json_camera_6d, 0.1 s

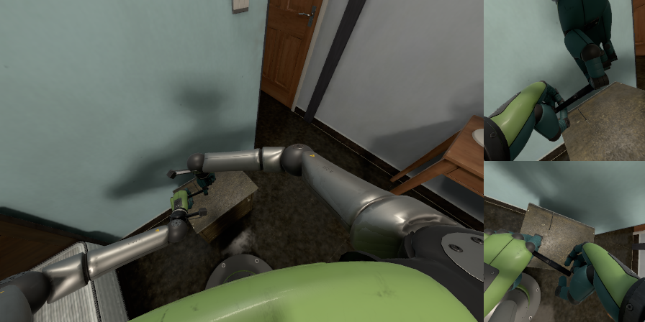R -162 138 743, 15 87 46, -22 -42 88, 12, tips 17 28 107, 18 66 108, 7 44 74, -10 40 66, -22 39 60. L -240 170 767, 8 15 99, 42 89 -17, 0, tips 17 -41 105, 20 -49 107, 6 -45 64, -10 -42 57, -22 -41 52. Camera 949, 0 -59 -81
{"right": {"position": [-0.162, 0.138, 0.743], "rotation": [-0.963, 0.236, -0.131, -0.223, -0.424, 0.878], "gripper": 0.012, "thumb": [0.017, 0.028, 0.107], "index": [0.018, 0.066, 0.108], "middle": [0.007, 0.044, 0.074], "ring": [-0.010, 0.040, 0.066], "little": [-0.022, 0.039, 0.060]}, "left": {"position": [-0.240, 0.170, 0.767], "rotation": [0.904, -0.427, -0.008, 0.419, 0.891, -0.172], "gripper": 0.000, "thumb": [0.017, -0.041, 0.105], "index": [0.020, -0.049, 0.107], "middle": [0.006, -0.045, 0.064], "ring": [-0.010, -0.042, 0.057], "little": [-0.022, -0.041, 0.052]}}

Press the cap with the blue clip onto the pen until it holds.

{"right": {"position": [-0.162, 0.137, 0.744], "rotation": [-0.960, 0.248, -0.132, -0.255, -0.572, 0.780], "gripper": 0.012, "thumb": [0.017, 0.028, 0.107], "index": [0.018, 0.067, 0.108], "middle": [0.007, 0.044, 0.074], "ring": [-0.010, 0.040, 0.066], "little": [-0.021, 0.040, 0.059]}, "left": {"position": [-0.240, 0.170, 0.767], "rotation": [0.904, -0.427, -0.008, 0.420, 0.891, -0.172], "gripper": 0.000, "thumb": [0.020, -0.056, 0.095], "index": [0.023, -0.035, 0.096], "middle": [0.006, -0.045, 0.063], "ring": [-0.011, -0.042, 0.056], "little": [-0.022, -0.041, 0.052]}}
